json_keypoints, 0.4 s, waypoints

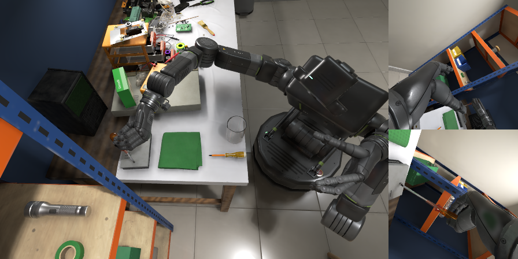R 839 -340 949, 93 -31 -19, 30 95 -10, 15, tips 16 30 124, 22 59 125, 4 60 124, -13 59 121, -28 57 110. L 529 98 1048, 57 -82 5, -82 -57 8, 96, tips 15 12 123, 21 -106 124, 4 -106 125, -13 -107 122, -28 -104 102. Camera 847 72 1530, -30 -42 -86, -74 67 -7
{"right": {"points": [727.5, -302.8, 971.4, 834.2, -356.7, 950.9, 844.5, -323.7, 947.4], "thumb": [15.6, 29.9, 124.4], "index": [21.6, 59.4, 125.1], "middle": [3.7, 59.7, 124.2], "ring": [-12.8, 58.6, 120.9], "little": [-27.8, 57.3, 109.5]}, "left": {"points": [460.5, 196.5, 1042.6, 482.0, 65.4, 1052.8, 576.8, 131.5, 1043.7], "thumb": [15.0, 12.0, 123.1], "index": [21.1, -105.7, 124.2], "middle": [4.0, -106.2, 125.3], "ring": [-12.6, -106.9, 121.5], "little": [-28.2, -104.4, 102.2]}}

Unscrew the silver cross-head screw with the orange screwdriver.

{"right": {"points": [751.1, -262.1, 971.0, 835.0, -345.8, 949.3, 847.6, -330.2, 947.4], "thumb": [20.6, 73.1, 102.3], "index": [18.9, 30.0, 109.3], "middle": [4.7, 51.4, 120.6], "ring": [-11.5, 52.0, 118.3]}, "left": {"points": [460.6, 196.3, 1042.3, 482.1, 65.2, 1052.4, 577.0, 131.3, 1043.3]}}
